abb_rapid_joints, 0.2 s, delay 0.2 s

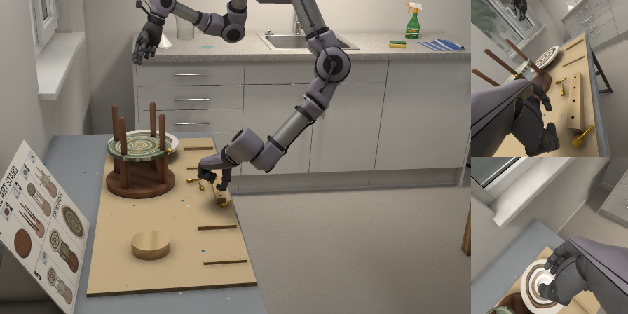R joints 0 26 119 -147 92 -82, 430 -187 1144, 22 73 -65, 34 -68 -65, 27, tips 16 26 124, 22 68 126, 5 67 125, -11 40 66, -27 38 59. L joints -31 28 73 -77 43 60, 219 319 873, 14 -7 -99, -56 82 -14, 11, tips 16 -28 108, 22 -65 110, 5 -44 74, -11 -40 66, -27 -38 60. Torso joints 784. Base. Camera 405 1841 1629, -15 -91 -39, -99 15 3
T_ROB_R: MoveAbsJ [0.1,25.6,119.2,-146.9,92.2,-81.8], vmax, fine, tool0;
T_ROB_R: g_MoveTo 26.6;
T_ROB_R: Set_thumb [15.5,25.9,124.0];
T_ROB_R: Set_index [22.3,67.6,125.5];
T_ROB_R: Set_middle [5.0,67.3,125.5];
T_ROB_R: Set_ring [-11.3,39.9,65.6];
T_ROB_R: Set_little [-27.0,37.5,59.1];
T_ROB_L: MoveAbsJ [-30.9,28.0,72.7,-76.9,42.6,59.6], vmax, fine, tool0;
T_ROB_L: g_MoveTo 11.0;
T_ROB_L: Set_thumb [15.6,-28.2,108.3];
T_ROB_L: Set_index [22.5,-64.7,109.8];
T_ROB_L: Set_middle [5.0,-43.6,74.1];
T_ROB_L: Set_ring [-11.3,-40.5,65.8];
T_ROB_L: Set_little [-27.0,-37.6,59.5];
Set_torso [783.8];
Set_base [0.0,0.0,0.0];

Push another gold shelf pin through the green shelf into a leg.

T_ROB_R: g_MoveTo 26.8;
T_ROB_R: Set_thumb [15.4,25.3,124.5];
T_ROB_R: Set_index [22.7,67.6,125.5];
T_ROB_R: Set_middle [5.0,67.7,125.5];
T_ROB_R: Set_ring [-11.4,39.9,65.7];
T_ROB_R: Set_little [-27.4,37.7,58.7];
T_ROB_L: MoveAbsJ [-30.3,29.2,70.8,-79.2,42.3,78.5], vmax, fine, tool0;
T_ROB_L: g_MoveTo 11.2;
T_ROB_L: Set_index [22.9,-65.4,109.9];
T_ROB_L: Set_middle [5.0,-43.7,73.8];
T_ROB_L: Set_ring [-11.5,-40.5,65.1];
T_ROB_L: Set_little [-27.1,-37.6,59.6];
Set_base [0.0,0.2,0.0];
